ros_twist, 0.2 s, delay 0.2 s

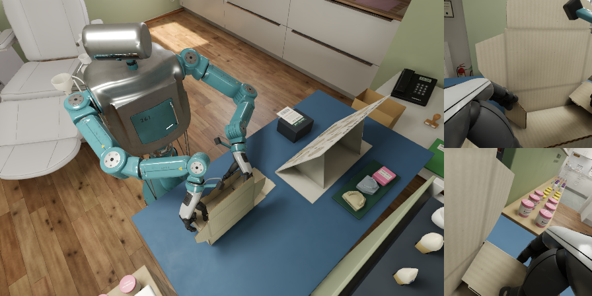R 650 -97 55, 30 9 -95, 15 -99 -5, 21, tips 15 21 124, 15 72 125, 7 43 74. L 612 88 54, 23 -65 -72, -97 -17 -15, 96, tips 14 12 123, 23 -108 124, 4 -104 125. Base. Camera 1011 -197 898, -54 33 -77, 58 81 -6

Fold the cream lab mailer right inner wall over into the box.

right_twist: {linear: {x: 0.000, y: 0.000, z: 0.000}, angular: {x: 0.00, y: 0.00, z: 0.00}}
right_gripper: {position: 0.020}
right_thumb: {thumb_x: 0.000, thumb_y: 0.000, thumb_z: 0.000}
right_index: {index_x: 0.000, index_y: 0.000, index_z: 0.000}
right_middle: {middle_x: 0.000, middle_y: 0.000, middle_z: 0.000}
left_twist: {linear: {x: 0.000, y: 0.000, z: 0.000}, angular: {x: 0.00, y: 0.00, z: 0.00}}
left_gripper: {position: 0.084}
left_thumb: {thumb_x: -0.001, thumb_y: -0.002, thumb_z: -0.003}
left_index: {index_x: -0.001, index_y: 0.010, index_z: -0.004}
left_middle: {middle_x: -0.001, middle_y: 0.008, middle_z: -0.001}
cmd_vel: {linear: {x: 0.000, y: 0.000}, angular: {z: 0.00}}
